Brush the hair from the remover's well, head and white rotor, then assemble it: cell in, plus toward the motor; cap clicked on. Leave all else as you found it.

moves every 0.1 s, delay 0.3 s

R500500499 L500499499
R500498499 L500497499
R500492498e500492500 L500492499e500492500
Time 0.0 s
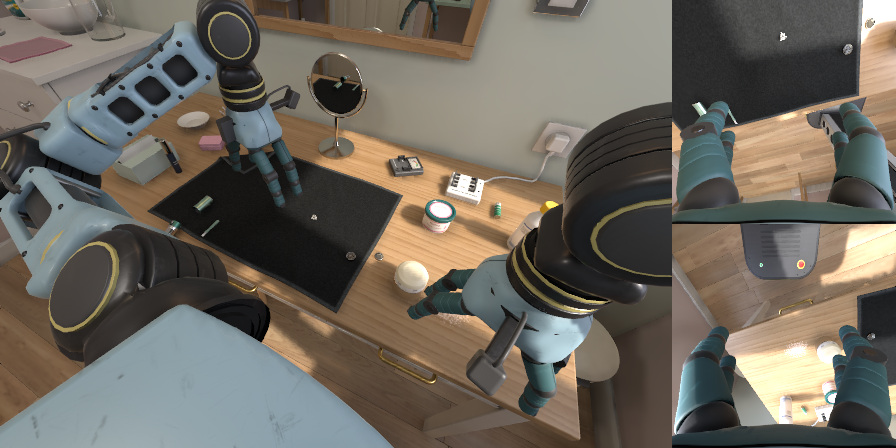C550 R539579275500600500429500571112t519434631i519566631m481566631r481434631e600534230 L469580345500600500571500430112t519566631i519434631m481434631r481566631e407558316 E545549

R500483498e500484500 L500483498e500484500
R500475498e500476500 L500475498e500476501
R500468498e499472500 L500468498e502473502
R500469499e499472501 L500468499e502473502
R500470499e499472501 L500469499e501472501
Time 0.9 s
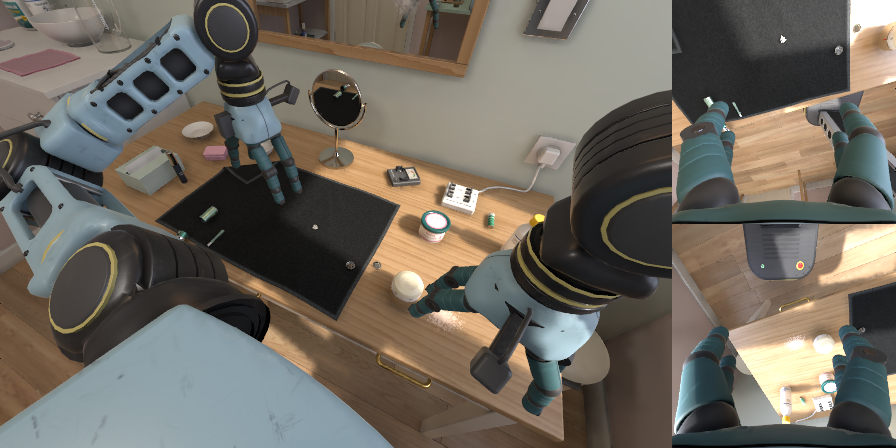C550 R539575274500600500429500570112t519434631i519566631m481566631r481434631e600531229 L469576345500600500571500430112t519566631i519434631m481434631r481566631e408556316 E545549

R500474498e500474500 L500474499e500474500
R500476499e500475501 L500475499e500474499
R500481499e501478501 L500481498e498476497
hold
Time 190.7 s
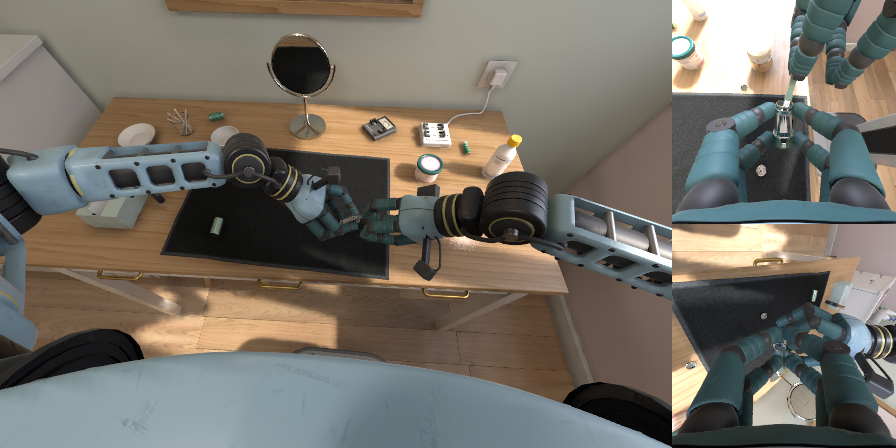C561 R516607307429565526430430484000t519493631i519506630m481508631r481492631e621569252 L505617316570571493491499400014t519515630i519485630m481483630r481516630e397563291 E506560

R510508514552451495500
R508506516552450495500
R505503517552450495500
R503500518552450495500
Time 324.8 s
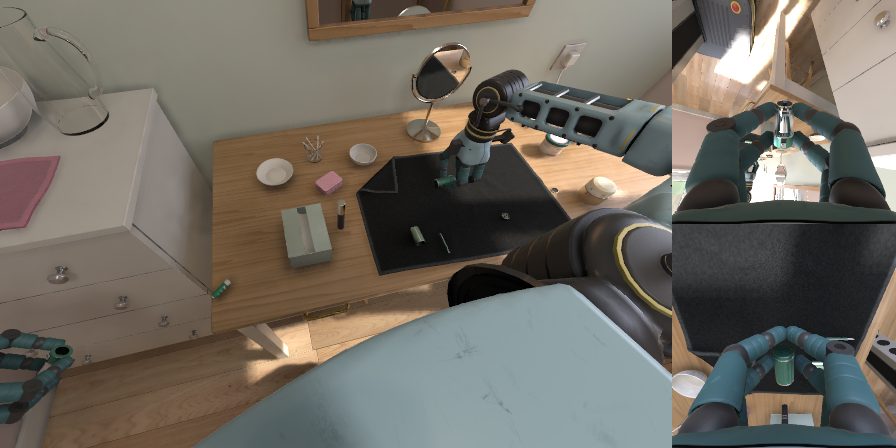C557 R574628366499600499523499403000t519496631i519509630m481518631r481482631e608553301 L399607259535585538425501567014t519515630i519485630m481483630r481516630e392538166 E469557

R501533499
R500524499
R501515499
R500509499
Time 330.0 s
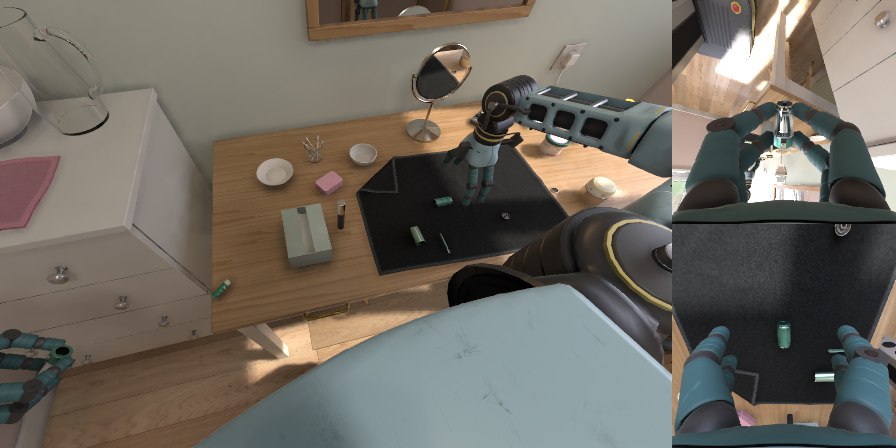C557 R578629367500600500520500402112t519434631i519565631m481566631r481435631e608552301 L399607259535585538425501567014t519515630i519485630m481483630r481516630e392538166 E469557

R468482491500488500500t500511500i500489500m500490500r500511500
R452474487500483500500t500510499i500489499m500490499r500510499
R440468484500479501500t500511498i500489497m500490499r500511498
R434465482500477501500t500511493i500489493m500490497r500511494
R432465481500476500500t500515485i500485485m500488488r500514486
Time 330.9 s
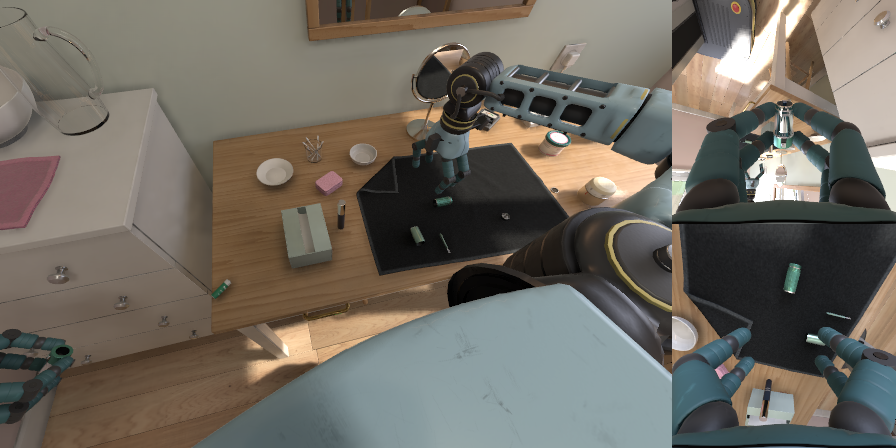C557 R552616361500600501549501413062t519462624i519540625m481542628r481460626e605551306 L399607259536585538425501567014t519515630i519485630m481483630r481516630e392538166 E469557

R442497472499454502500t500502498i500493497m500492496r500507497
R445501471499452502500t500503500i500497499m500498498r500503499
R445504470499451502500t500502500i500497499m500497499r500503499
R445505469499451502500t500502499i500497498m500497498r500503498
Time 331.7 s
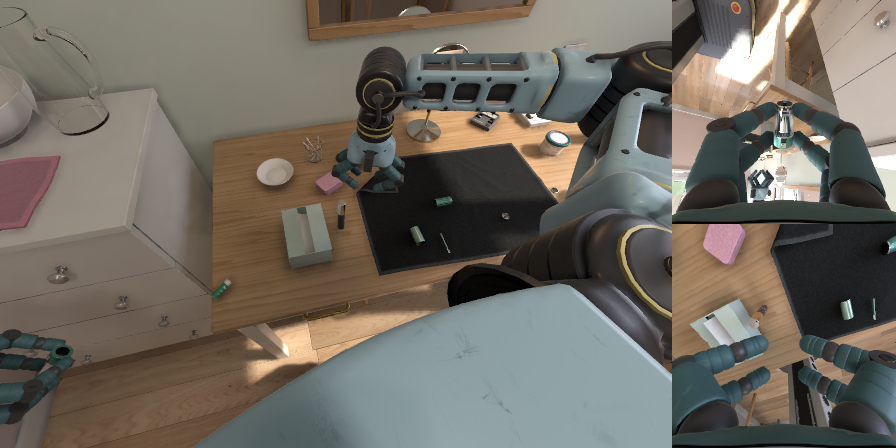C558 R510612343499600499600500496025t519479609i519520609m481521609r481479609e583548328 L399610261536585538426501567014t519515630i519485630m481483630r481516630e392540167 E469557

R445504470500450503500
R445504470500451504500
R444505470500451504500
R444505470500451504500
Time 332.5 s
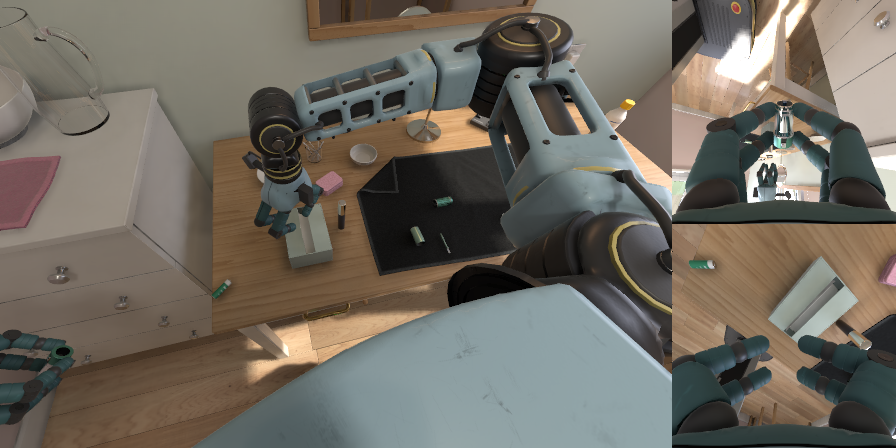C558 R475615324497600497551504586024t519480609i519520609m481520609r481480609e551548337 L399610261536585538426501567014t519515630i519485630m481483630r481516630e392540167 E469557

hold
hold
hold
hold
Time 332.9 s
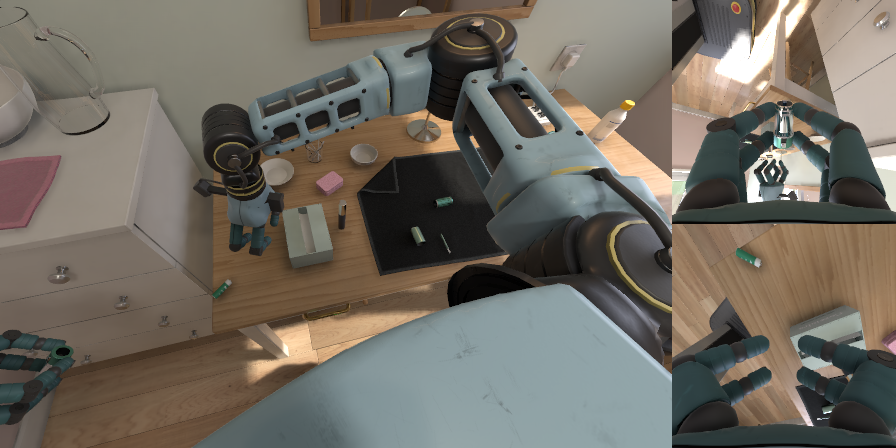C558 R464616318496600495517505598024t519480609i519520609m481520609r481480609e540548337 L400610261536585538426501567014t519515630i519485630m481483630r481516630e393540167 E469557

hold
R501500500
R502500501
hold
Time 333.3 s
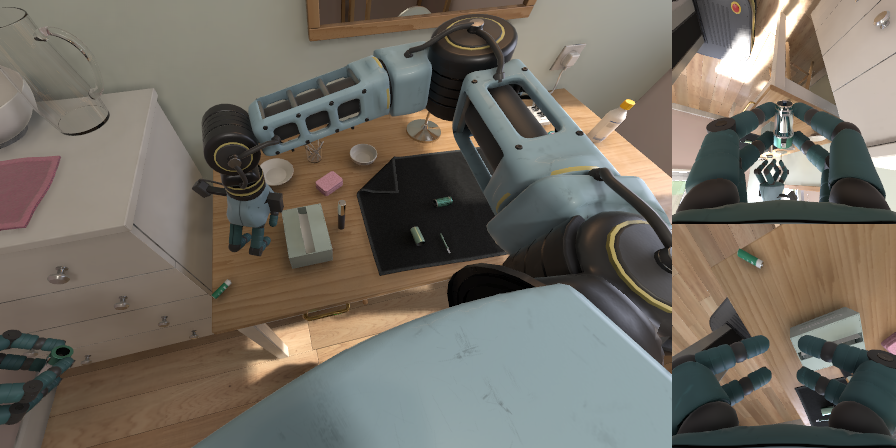C558 R463616318496600495516505599024t519480609i519520609m481520609r481480609e539548337 L399610261536585538426501567014t519515630i519485630m481483630r481516630e392540167 E469557

hold
hold
R483501490501484501500
R465503481501468502500
R451504473501456503500
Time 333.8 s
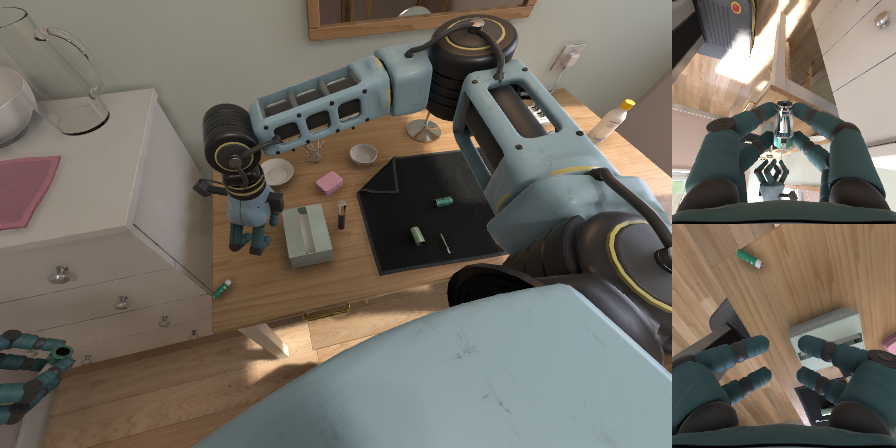C558 R463616318496600495516505598024t519480609i519520609m481520609r481480609e540548337 L399610261536585538426501567014t519515630i519485630m481483630r481516630e392540167 E469557

R446504470502452503500
R445504469502451504500
R447505470501452505500
R453513474501457504500
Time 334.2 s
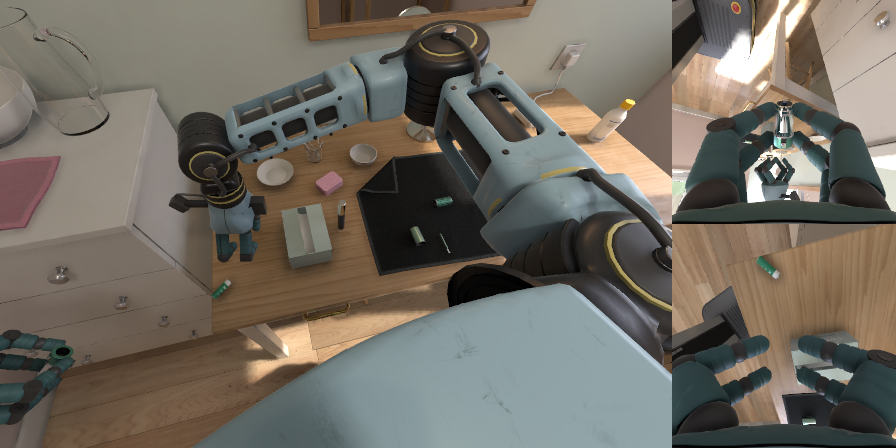C558 R452617312496600495482505598024t519480609i519520609m481520609r481480609e525550334 L399610260536585538426501567014t519515630i519485630m481483630r481516630e392540167 E469557

R462523478501464504500 Lt500483492i500528484r500470483
R475536486501476503500
R487546492
R496553497
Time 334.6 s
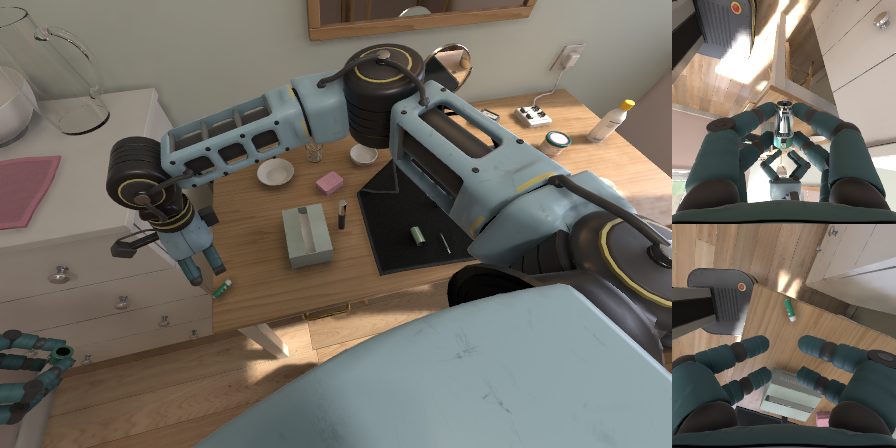C558 R435620303496600494434502575024t519480609i519520609m481520609r481480609e509554326 L400610261536585538426501567014t519515630i519485630m481483630r481516630e392540167 E469557

R501555499
R502548500
R502537500
R502522500
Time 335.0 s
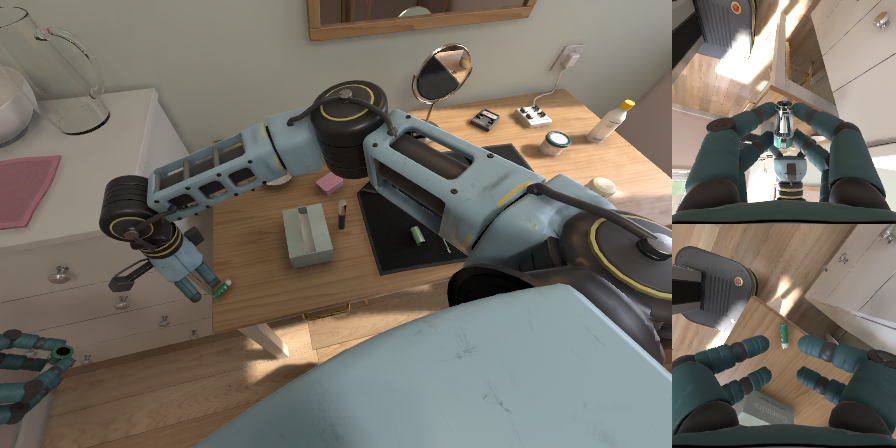C558 R430633300495600493423501564024t519480609i519520609m481520609r481480609e505561322 L400610261536585538426501567014t519515630i519485630m481483630r481516630e393540167 E469557

hold
hold
hold
hold
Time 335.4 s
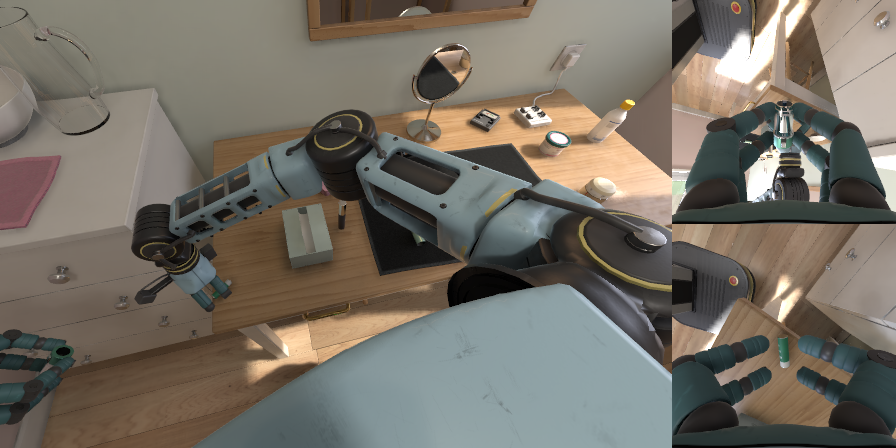C558 R430647300495600493423500564024t519480609i519520609m481520609r481480609e504568319 L400610261536585538426501567014t519515630i519485630m481483630r481516630e392540167 E469557

R501509499500497500500
R502518499500495500500
R502524499500495500500
R502523500
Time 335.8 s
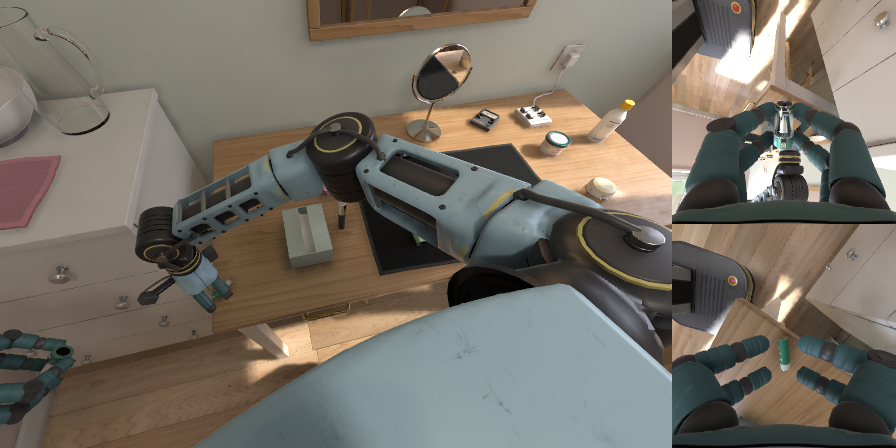C558 R430648300494600493423500564024t519480609i519520609m481520609r481480609e504568319 L400610261536585538426501567014t519515630i519485630m481483630r481516630e392540167 E469557

R502518500500498501500
R501513500
hold
R501503499500500500500
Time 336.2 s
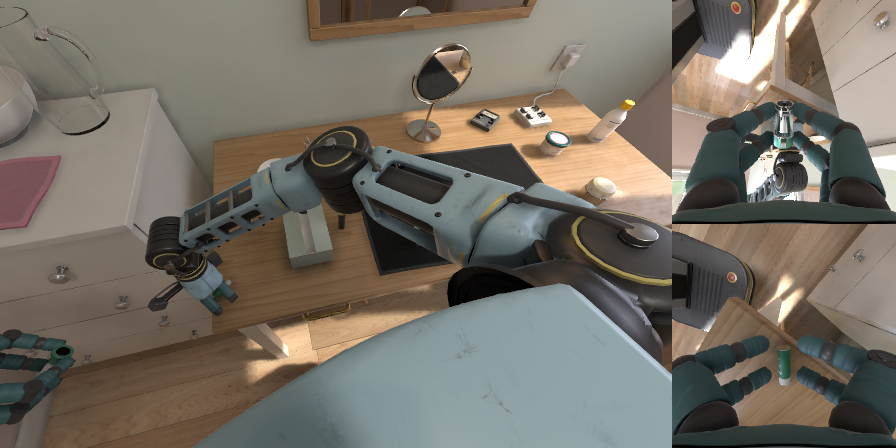C558 R430656300495600493420500560024t519480609i519520609m481520609r481480609e503573317 L400610261536585538426501567014t519515630i519485630m481483630r481516630e392540167 E469557

hold
hold
hold
R502500500
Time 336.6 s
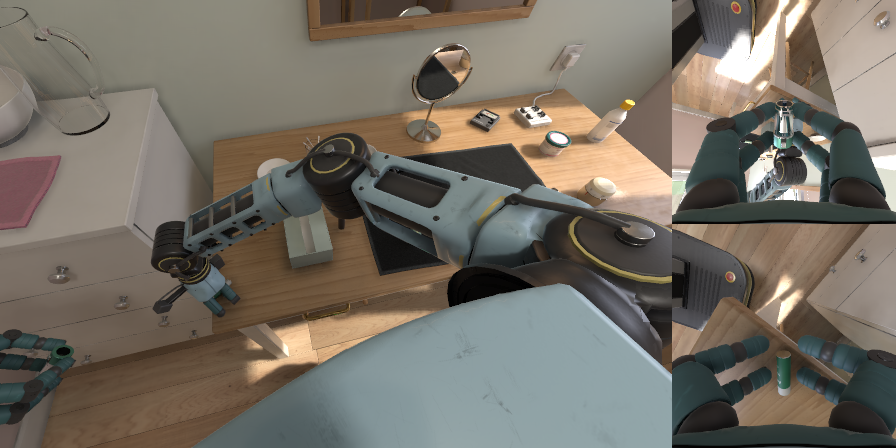C558 R430658300495600493420500559024t519480609i519520609m481520609r481480609e503574316 L400610261536585538426501567014t519515630i519485630m481483630r481516630e392540167 E469557

R502502500
R501504500
R501505500
R501505500
R501499500
Rm500500501r500500501
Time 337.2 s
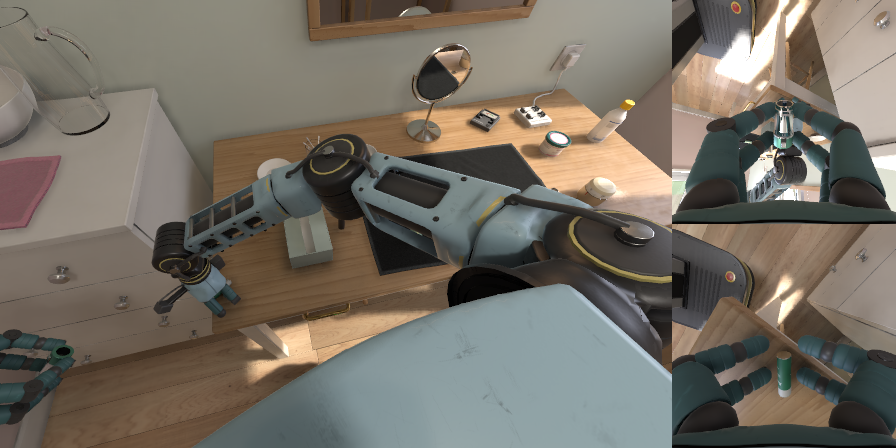C558 R430659300495600493420500560024t519480609i519520609m481520609r481480609e503574316 L400610261536585538426501567014t519515630i519485630m481483630r481516630e392540167 E469557

hold
Rr500501501
hold
hold
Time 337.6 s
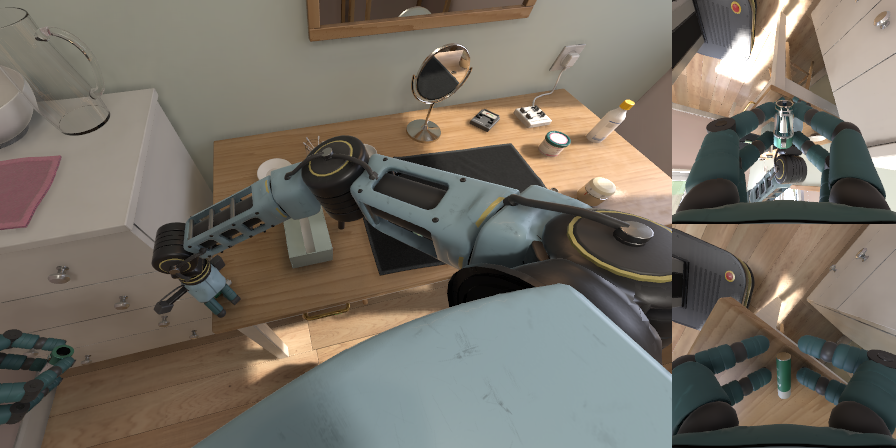C558 R430659300495600493420500560024t519480609i519520609m481520609r481480609e502574316 L399610261536585538426501567014t519515630i519485630m481483630r481516630e392541168 E469557

Rt500505500i500495500m500495500r500505500
Rr500505500
Rt500505500i500495500m500495500r500505500
Rt500505500i500495500m500495500r500505500
Rt500505500i500495500m500495500r500505500
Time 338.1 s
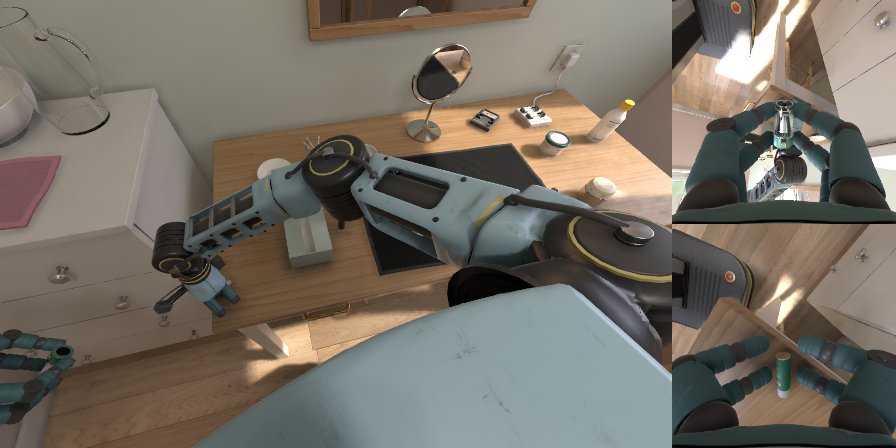C558 R430659300495600493420500560022t519481609i519519609m481519609r481481609e502574316 L400610261536585538426501567014t519515630i519485630m481483630r481516630e392540167 E469557

Rt500505500i500495500m500495500r500505500
Rt500505500i500495500m500501500r500499500
Rt500505499i500495500m500501499r500499499
Rt500505499i500495500
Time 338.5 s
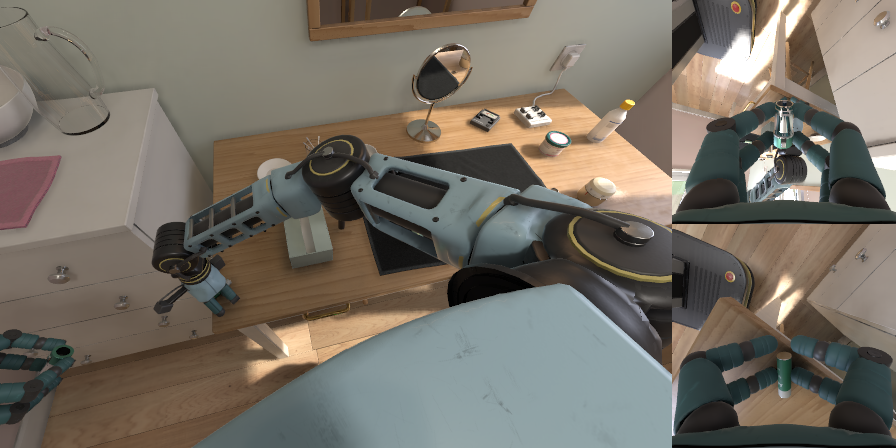C558 R430659300495600493420500560009t519488609i519513609m481514609r481487609e503574316 L400610261536585538426501567014t519515630i519485630m481483630r481516630e392540167 E469557

Rt500500499i500499500m500499499r500501499
Rt500501499i500499498m500496498r500504498 Lt500484493
Rt500500499i500499498
Rt500502499i500497498m500495498r500505498
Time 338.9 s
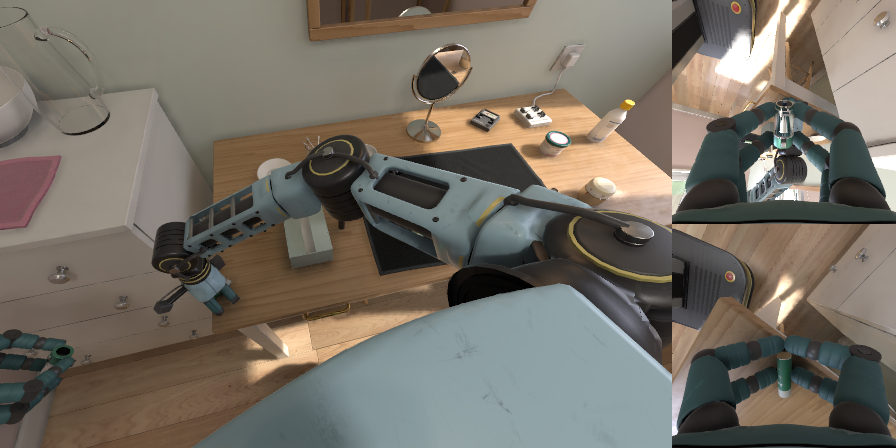C558 R430659300495600493420500560000t519494609i519507609m481514609r481486609e503574316 L400610261536585538426501567014t519515630i519485630m481483630r481516630e392540167 E469557

Ri500498498m500496498
Rt500501500i500499500m500498499r500502499
hold
hold
